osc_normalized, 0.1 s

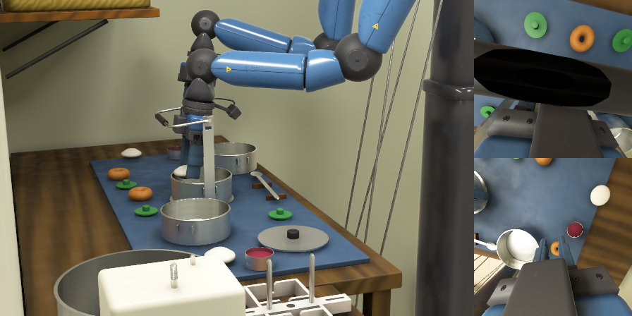R 449 -314 143, 23 11 -97, 42 -91 0, 22. L 533 -6 83, 17 0 -99, 0 -100 0, 52. Base. Camera 905 1519 523, -29 -92 -26, -95 30 -1

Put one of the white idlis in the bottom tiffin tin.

[0.000, 0.000, 0.000, 0.000, 0.000, 0.000, 0.53, 0.001, 0.000, -0.070, 0.000, 0.000, 0.000, -0.07, 0.000, 0.000, 0.000]
